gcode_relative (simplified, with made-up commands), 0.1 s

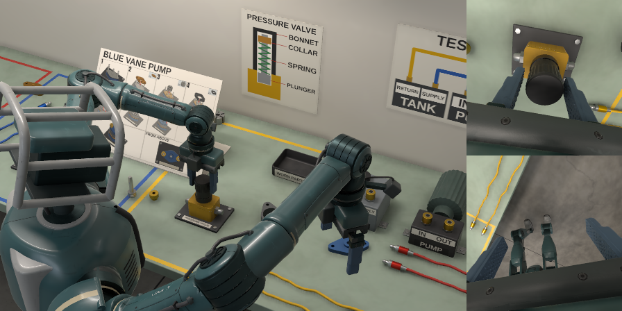R 504 -202 402, 0 0 -100, 0 -100 0, 110. L 389 384 109, 0 0 -100, 67 -74 0, 54. Base. Camera 48 -1073 1363, 22 76 -61, 96 -29 -1

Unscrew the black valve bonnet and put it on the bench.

T2 G91 G1 X0.0 Y0.0 Z0.0 A-0.1 B0.0 C-13.1 S54.5
